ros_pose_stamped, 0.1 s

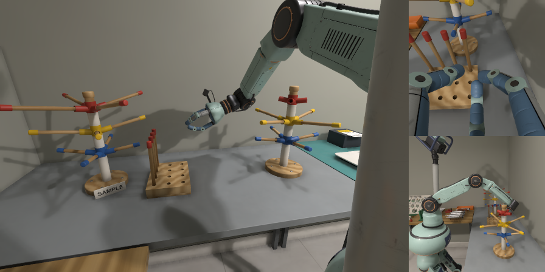R 601 267 200, 1 92 -40, 82 -23 -52, 16, tips 0 -28 147, 9 5 147, -8 5 147. Base. Camera -135 335 401, 93 -16 -33, -18 -98 -2
pose: {position: {x: 0.6010, y: 0.2674, z: 0.1998}, orientation: {x: -0.741, y: -0.387, z: -0.259, w: 0.484}}
gripper: {position: 0.0161}
thumb: {thumb_x: 0.0000, thumb_y: -0.0282, thumb_z: 0.1470}
index: {index_x: 0.0087, index_y: 0.0053, index_z: 0.1467}
middle: {middle_x: -0.0084, middle_y: 0.0050, middle_z: 0.1471}
base: {forward: 0.0000, left: 0.0000, turn_left: 0.000}

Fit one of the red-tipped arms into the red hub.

pose: {position: {x: 0.5756, y: 0.3165, z: 0.1725}, orientation: {x: -0.647, y: -0.460, z: -0.346, w: 0.500}}
gripper: {position: 0.0159}
index: {index_x: 0.0085, index_y: 0.0053, index_z: 0.1467}
middle: {middle_x: -0.0084, middle_y: 0.0049, middle_z: 0.1471}
base: {forward: -0.0002, left: 0.0001, turn_left: 0.000}
